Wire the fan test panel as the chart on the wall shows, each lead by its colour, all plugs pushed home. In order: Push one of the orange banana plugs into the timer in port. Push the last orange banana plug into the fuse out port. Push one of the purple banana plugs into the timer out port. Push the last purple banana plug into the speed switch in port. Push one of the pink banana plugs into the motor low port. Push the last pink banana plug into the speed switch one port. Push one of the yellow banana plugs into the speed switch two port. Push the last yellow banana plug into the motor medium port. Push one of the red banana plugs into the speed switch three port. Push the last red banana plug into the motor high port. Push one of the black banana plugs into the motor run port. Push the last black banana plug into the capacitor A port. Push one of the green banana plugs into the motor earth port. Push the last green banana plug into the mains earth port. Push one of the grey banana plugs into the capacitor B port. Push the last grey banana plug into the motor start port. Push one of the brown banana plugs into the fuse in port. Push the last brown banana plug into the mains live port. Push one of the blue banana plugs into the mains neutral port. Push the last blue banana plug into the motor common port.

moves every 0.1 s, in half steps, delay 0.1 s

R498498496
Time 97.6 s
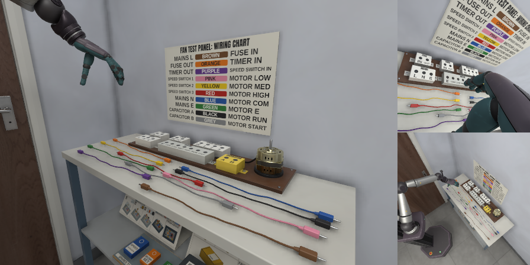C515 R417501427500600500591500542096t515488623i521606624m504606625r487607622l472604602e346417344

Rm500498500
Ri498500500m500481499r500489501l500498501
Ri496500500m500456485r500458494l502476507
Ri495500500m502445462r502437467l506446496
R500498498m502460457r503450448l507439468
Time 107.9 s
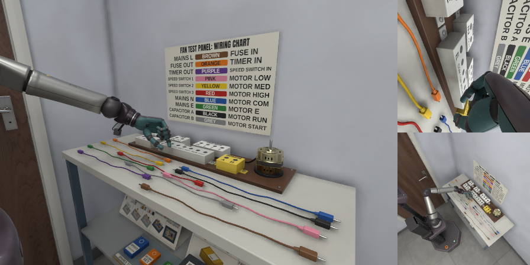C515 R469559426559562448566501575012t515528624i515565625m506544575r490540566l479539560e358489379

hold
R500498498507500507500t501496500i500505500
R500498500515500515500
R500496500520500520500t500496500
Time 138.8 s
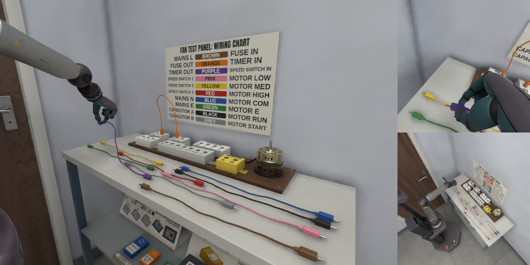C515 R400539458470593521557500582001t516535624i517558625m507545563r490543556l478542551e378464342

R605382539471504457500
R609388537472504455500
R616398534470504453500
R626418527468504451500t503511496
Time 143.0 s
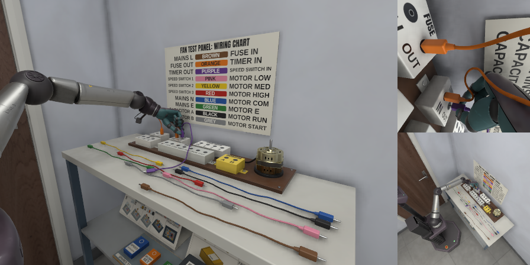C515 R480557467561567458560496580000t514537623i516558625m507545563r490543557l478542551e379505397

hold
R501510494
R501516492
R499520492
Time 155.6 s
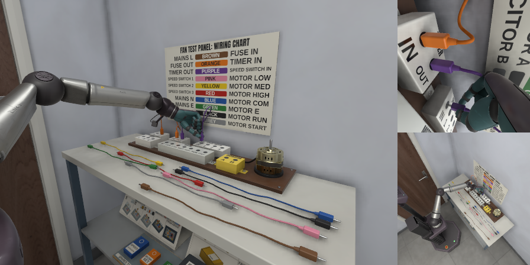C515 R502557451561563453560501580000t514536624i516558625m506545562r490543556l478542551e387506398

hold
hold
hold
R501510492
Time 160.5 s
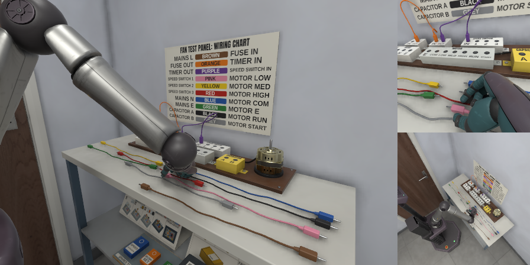C515 R477571395444572542560500580012t515528624i515566625m507544575r490541566l479539559e427476349

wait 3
R498498500
hold
hold
R498504502t500504500i500495500
R498510502
R498510502t500504500i500495500
Rt500504500i501495500
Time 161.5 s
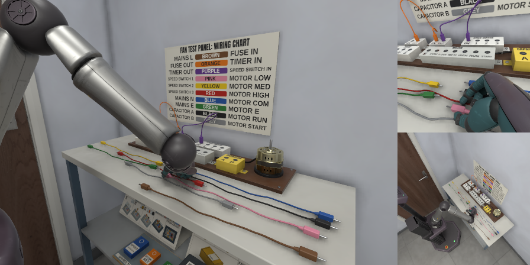C515 R476572395445572542560500580007t515531624i515562625m507544575r490541566l479539559e427476349

Rt500504500i501495500
Rt500504500i501494500
Rt500501499i500497499
Rt500507498i501491497m500500498r500500499l500500499
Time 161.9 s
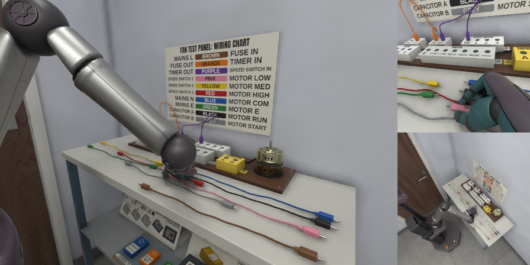C515 R477572395445572542561500580003t515534625i516559626m507544575r490541566l479539559e427477350

R498502500t501513496i502487495m500500497r500500497l500500497
Rt501514496i502486495m500500497l501500497
Rm500500497r500500497
Rm500500497r500500497l501501497
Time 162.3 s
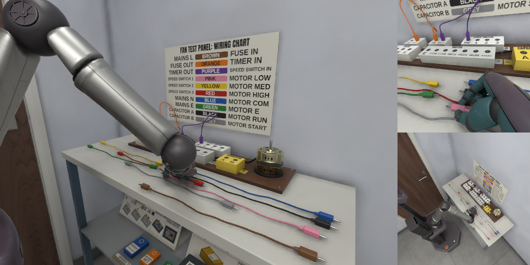C515 R477573395445572542560500580001t515535624i516557626m507544571r490541563l479539557e427477350

R498496498m500500497
R500484496m500500497r500500497l500500498
R505470492m500500497r500501497l500500498
R509456491
R509456491m500500497r500501498l500501498
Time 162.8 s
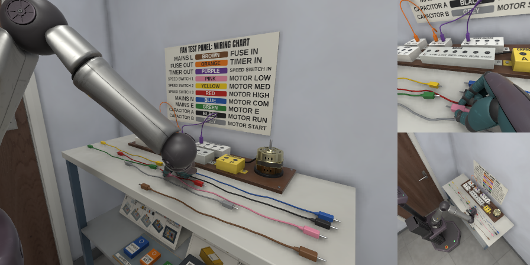C515 R477571395444572542560500580001t515535624i516557625m507544567r490541559l479539554e426476349

R504470494
R502484496m500500497r499501498l500501499
hold
hold
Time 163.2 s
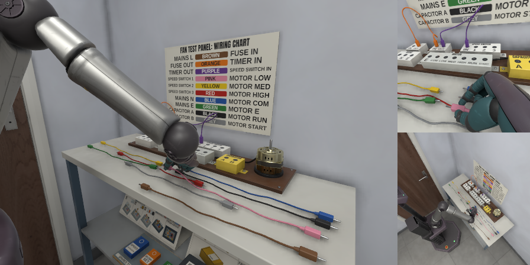C515 R478565394445572542561500580001t515535624i516557625m507544564r490542557l479541552e424474347

hold
R476488522491500487500
R450478548482500474500
R419466575469500459500
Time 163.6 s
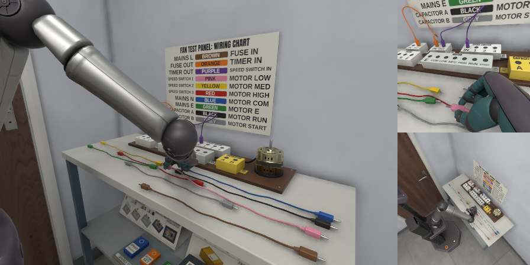C515 R478565395446573541561500580001t515535624i516557625m507544563r490542556l478541551e423474347

R404460588462500451500
R400458594460500446500
R402458594462502447500
R412460587466502449500
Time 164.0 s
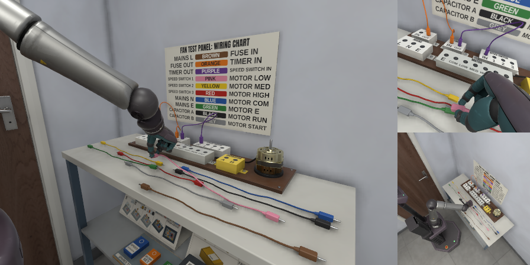C515 R462559410470593522560501580001t515535624i516557625m507544563r490542556l478541551e401465341

R421462580470500453500
R430464574473500458500
R443466576470500455500e445506530
R461466579466500451500e436516563
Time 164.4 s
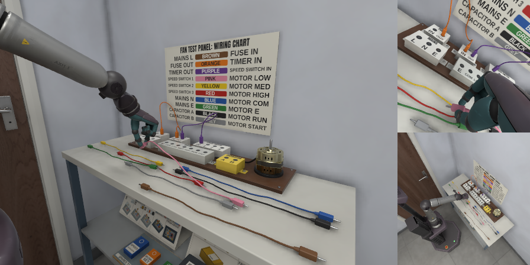C515 R449554422496600504561500579001t515535624i516557625m507544563r490542556l478541551e388462336

R506464577463502445500e434528597
R552462569461502442500
R591464560459502440500
R610470553459502442500
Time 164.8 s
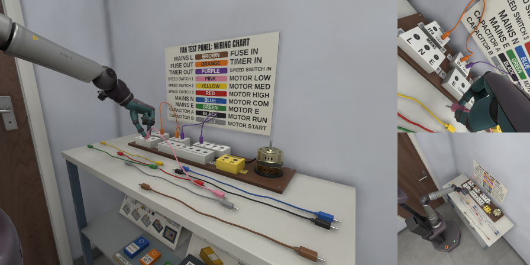C515 R452548434526595482561498579001t515535624i516557625m507544563r490542556l478541551e378466349

R616480550459500444500
R615494546460500446500
R587518533469500459500
R553542518482500474500
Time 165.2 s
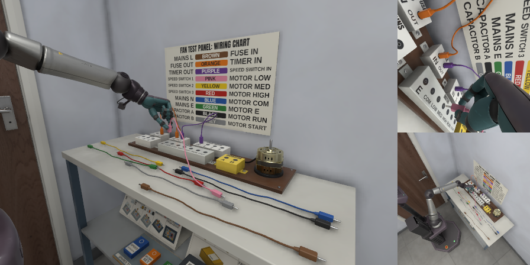C515 R472544443554575462561497580001t515535624i516557625m507544563r490542556l478541551e375478371

R524550506
R508546499
R502530498
R502516496
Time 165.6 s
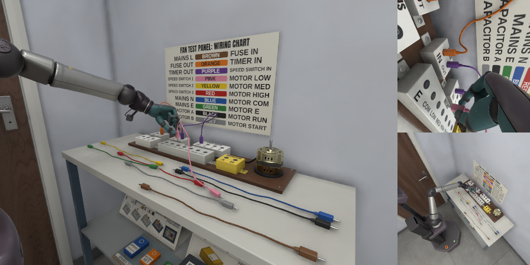C515 R477552444559568458560497580001t515535624i516557625m507544563r490542556l478541551e374486382

hold
hold
hold
hold
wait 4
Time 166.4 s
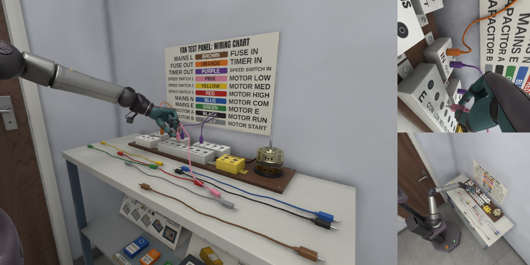C515 R477553444559568458560497580001t515535624i516557625m507544563r490542556l478541551e373487383

R500502496
R502508494
R502512494
R500514496
R500514498
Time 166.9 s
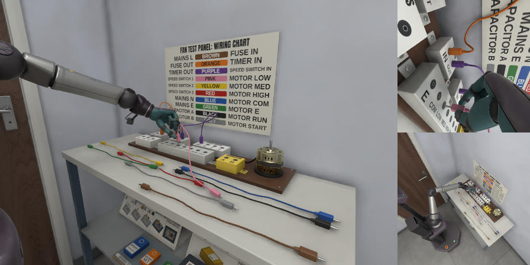C515 R478554444559569458560497580001t515535624i516557625m507544563r490542556l478541551e373488383

R500514498
R500510498
R500506496500500500500
hold
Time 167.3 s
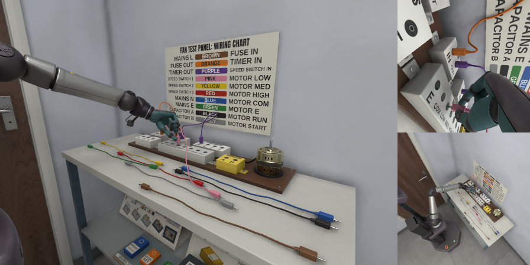C515 R478556444560568458560496580001t514535624i516557625m507544563r490542556l478541551e373489384

hold
hold
R500506496t503521493i504479492r500501500l500501500
R499510494t505530487i506470485
Rt505530486i506469484m500501500
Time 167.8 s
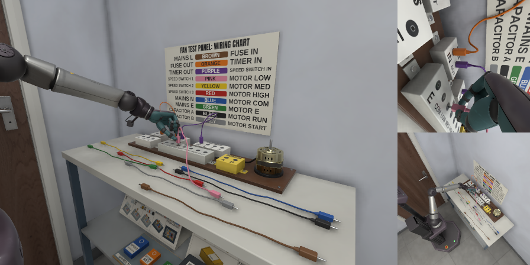C515 R478557444560568458560496580000t514536624i516557626m507544563r490543556l478542551e373489384

hold
hold
R501510492
R499516490
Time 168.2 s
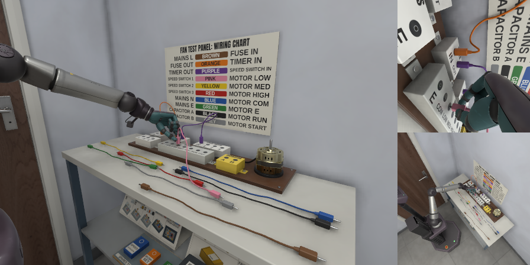C515 R477557444560568458560496580000t515537624i516557626m507545563r490543556l478542551e372489384

R499520490
R499524490
R501526490
R501528490
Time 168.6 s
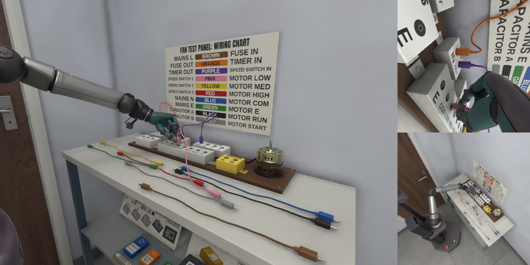C515 R477559444560568459560496580000t514537624i516558626m507545563r490543556l478542551e372490385

hold
Rt507527488m500500499r500500499
Rt506528487
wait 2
R501506494t503515495i503482494
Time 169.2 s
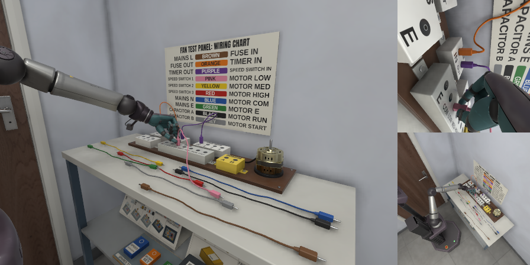C515 R477560444561568459560495580000t512538623i516558626m507545562r490543556l478542551e371491385

R500498496t501500500i500499500
R500494498t501498500i500502500
R498488498t501496500i500503499
R490474499t501492500i499507499m500500502r500499502l500499501
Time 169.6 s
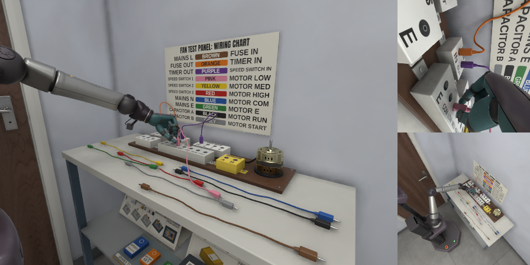C515 R477560444560568458560496580002t512536623i515561627m507545562r490543556l478542551e372490385

R480458502t502491501i499507499m500497504r500497503l501498505
R466440499t502495501i500504500m499499505r500498506l500499503
R457432488i500500499m500498505r500499504l501498503
R457456442498502500500i500498500m500500507l501498503
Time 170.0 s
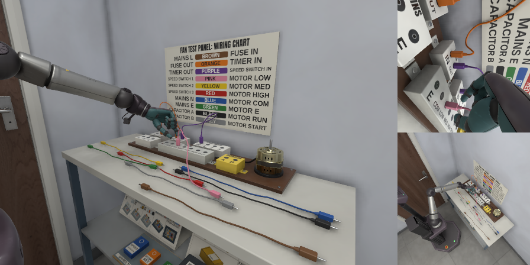C515 R473552444560568458560497580013t514528624i515568626m506543567r490540560l478540555e371487382

R469490393496504498500t501500500m500500505r500500502
R504516360494506498500m499501504r500500502
R541524351494506498500r500500502l500500502
R575522352496508498500r500500502
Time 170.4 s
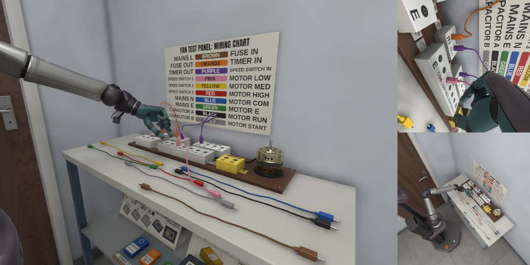C515 R470550427560567456562497579012t515528624i515566626m506543573r490540563l479538558e364481372

R590518357496506498500m500500501r500500502
R598514358496506498500r500500502l500501501
R600514360494506498500
R600512360494506498500
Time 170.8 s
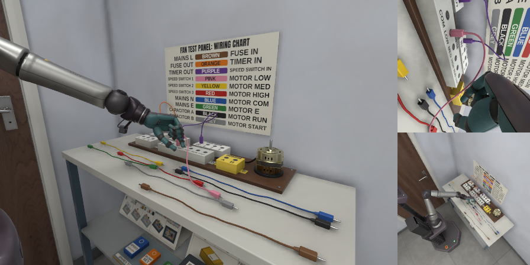C515 R485553403559565452564498576012t515528624i515566626m506543574r490540566l478539559e367478370

R600514360496506498500
R598520362496506498500
R593530367
R571550400496504498500
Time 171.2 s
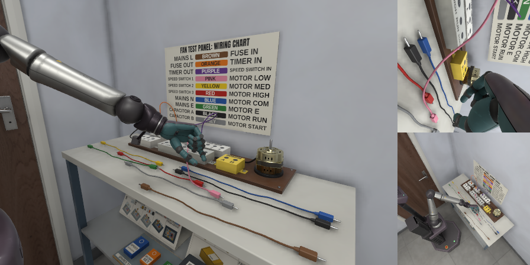C515 R502556380558563448567500574012t515528624i515566626m506543574r490540566l478539560e378478373

R544564435
R519566469
R507556487
R502542494
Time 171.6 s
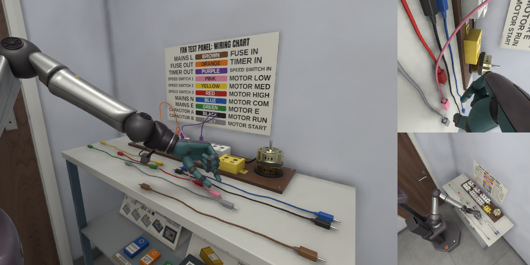C515 R510566370558561446568500573012t515528624i515566626m506543574r490540566l478539560e387487383

R500530498
R500518498
hold
hold
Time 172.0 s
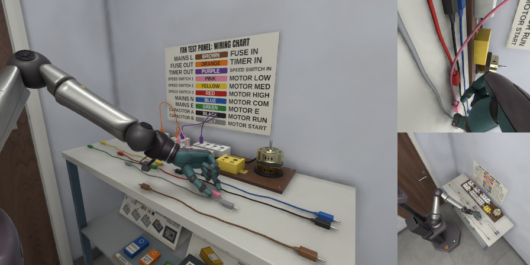C515 R510571370558561446568500573012t515528624i515566626m506543574r490540566l478539560e388493389

hold
R500506500t500505500i501494500
R500510502502498500500
R500510502i501494500
Rt500504500i500494500
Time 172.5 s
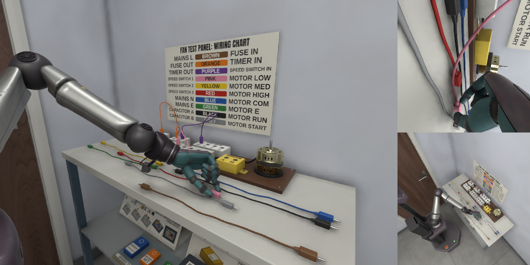C515 R510572370558561446568500573006t515531624i516562626m506543574r490540566l478539560e388494390

Rt500504500i500494500
Rt500502500
Rt501504499i501495498
R498498498t501509497i502491496m500500497r500500497l501500498
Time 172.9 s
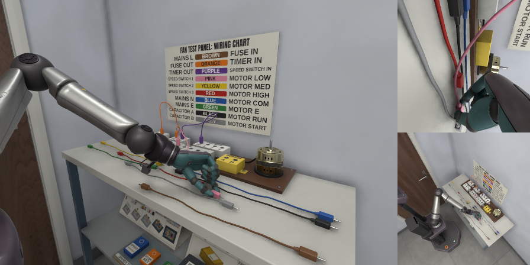C515 R510573370558562447568500574002t515533625i516558627m506543574r490540566l478539560e388495391

R498490500t501513496i502488495
R496478502t501512496m500500497r500500497l501501497
R494462503t501512496i502488496m500500497r500500497
R492454505m500500497r500500497l501500498
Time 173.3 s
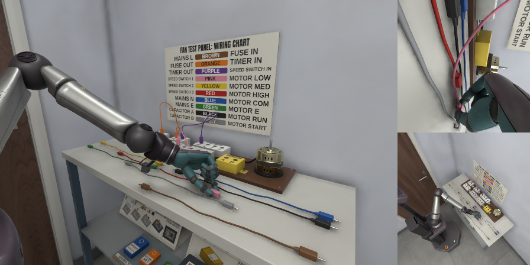C515 R510572370558562447568500574001t515534624i516557625m506543571r490540563l479539557e388494389

R492464505m500500497r500500497l500500498
R496480502
Rm500500497r500501497l500500498
hold
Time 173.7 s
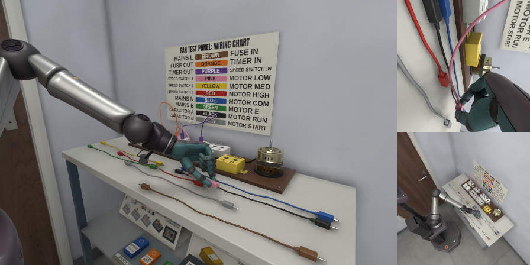C515 R509566371558562447567500574001t515535624i516557626m506544568r490540560l479540555e386487384

Rm500500497r500501498l500501498
hold
Rm500501498r500501498l500501498
R500496504504500504500
R500490520513498515500
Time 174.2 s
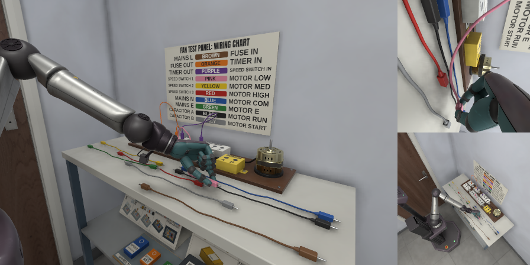C515 R509566371558562447568500574001t515535624i517557626m506544564r490542557l478541552e386487384

R503480534522498526500t502512496m500501499r499502499l500501499
R504470543526498530500
R504460545528498530500
R502456546528498528500e570448355
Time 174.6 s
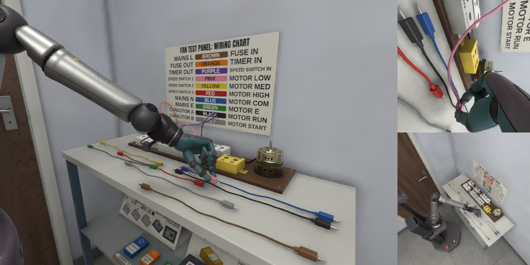C515 R509564377548575455567501574002t515535624i517557626m506545563r490543555l478542551e395474366

R502456548529498533500e562470387
R501458558535496539500e559488415
R502456568540494546500e564498431
R504452577546494552500
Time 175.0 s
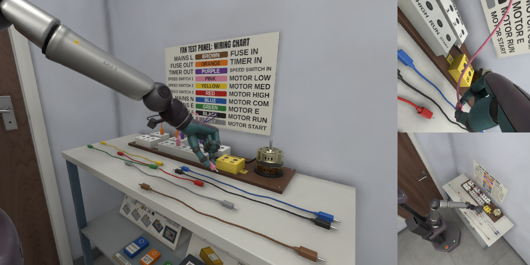C515 R509559385535587467567502574002t515535624i517557626m506546563r490543555l478542551e407467345

R505450583551494557500
R507450587553494559500
R507450589555494561500
R508452593555496561500
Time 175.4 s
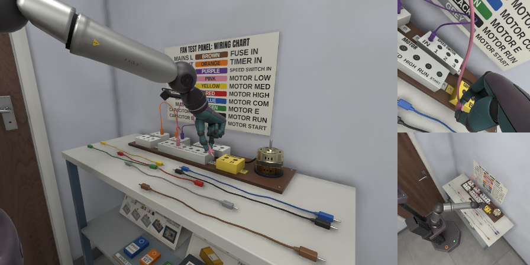C515 R508550402502600497563501577002t515535624i517557626m506546563r490543555l478542551e419469337

R510456601553496561500
R514468620549496556500
R516482638542496550500
R516504644535498541500
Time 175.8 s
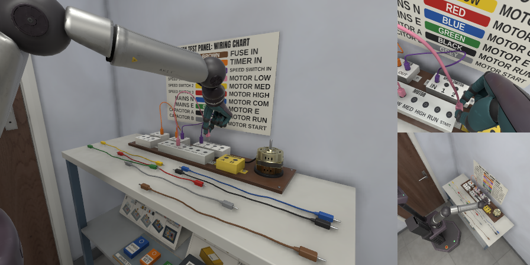C515 R509542421468592525561499579002t515535624i517557626m506546563r490543555l478542551e435478338

R515522634527498532500
R510544595518500522500
R504558552511500511500
R500556520
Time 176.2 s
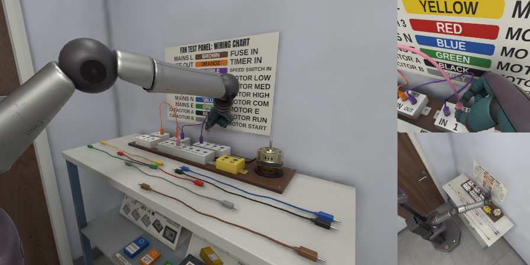C515 R511546442452580537560499580002t515535624i517557626m506546563r490543555l478542551e449494347

R498546506
R498530500
hold
hold
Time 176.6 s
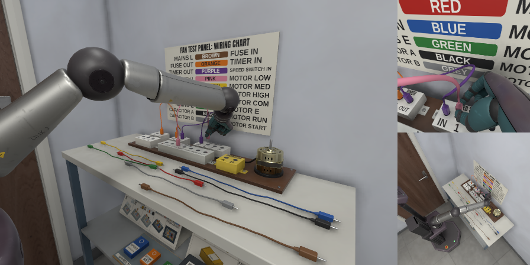C515 R511553444451579538560498580002t515535624i517557626m506546563r490543555l478542551e452498348

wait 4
R498498500
hold
R496498500
hold
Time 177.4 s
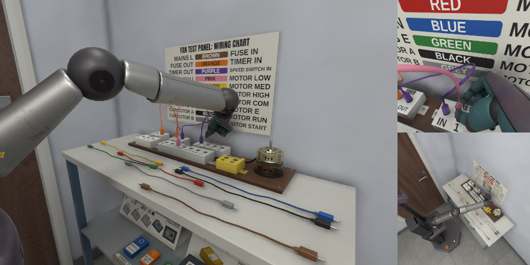C515 R511553444452579538560498580002t515535624i517557626m506546563r490543555l478542551e452498348

R498498500
hold
Rt503511496
hold
R496502498
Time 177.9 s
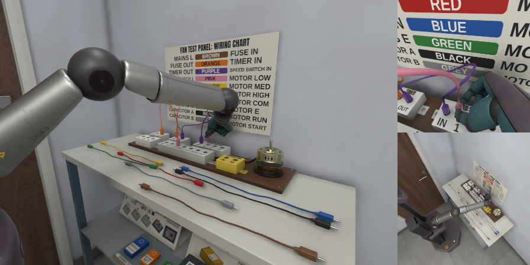C515 R511553444452579538560498580002t516535624i517557626m506546563r490543555l478542551e452498348

R496506496
R496510496
R498512498
R498514498
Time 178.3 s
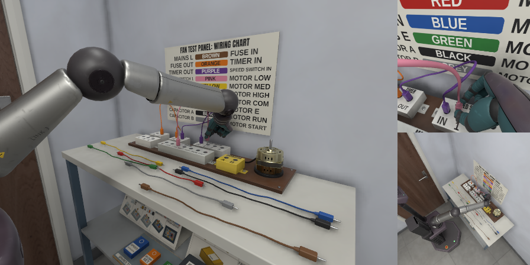C515 R511555444452579538560498580002t516535624i517557626m506546563r490543555l478542551e452498348

R500514500
R498510498
R498510498
Rt500511497i502487495
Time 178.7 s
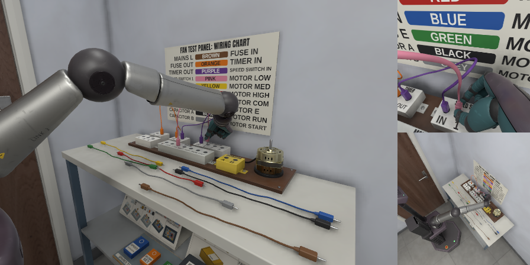C515 R511556444452579539560498580002t517535624i517557626m506546563r490543555l478542551e453498348

hold
hold
R498496500
R498488500
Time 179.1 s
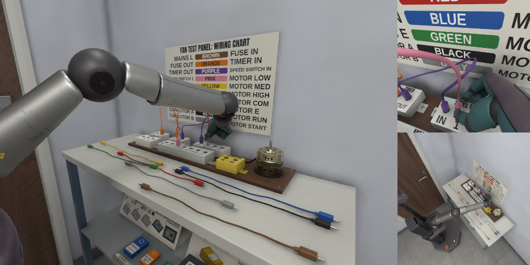C515 R511556444452579539560498580002t517534624i517556625m506546563r490543555l478542551e453498348

R498486500
hold
hold
hold
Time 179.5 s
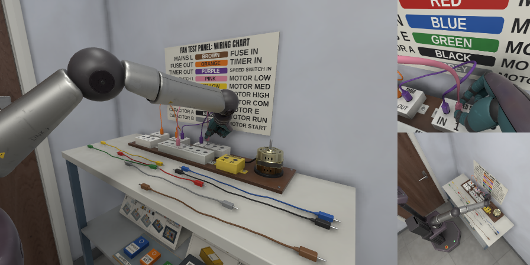C515 R511555444452579538560498580002t516534624i517556625m506546563r490543555l478542551e452498348

hold
R500500500
R502502500
R500508500
R500512500
R498514500
